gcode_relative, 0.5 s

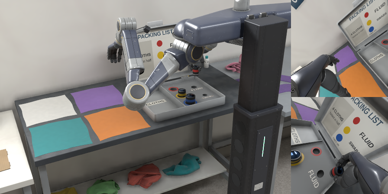R 458 -71 128, 0 -1 -100, 89 46 0, 26, tips 14 27 124, 24 68 126, 6 68 125, -10 42 56, -22 42 51. L 329 400 293, 0 0 -100, -100 0 0, 96, tips 15 12 123, 21 -106 124, 4 -106 125, -13 -107 122, -28 -104 102. Base. Camera -1157 969 924, 81 -37 -45, -43 -90 -3

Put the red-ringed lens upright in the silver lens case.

T1 G91 G1 X4.0 Y88.0 Z-8.5 A0.1 B-0.2 C1.8 S11.6
T2 G91 G1 X0.0 Y0.5 Z-0.2
